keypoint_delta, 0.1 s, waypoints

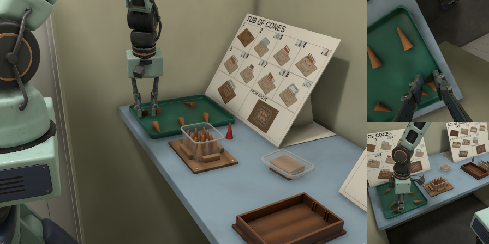R -110 447 1054, -3 99 17, -98 0 -17, 26. Camera 476, 0 42 91, 100 0 0

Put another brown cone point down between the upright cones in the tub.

R504500502493500504496500493
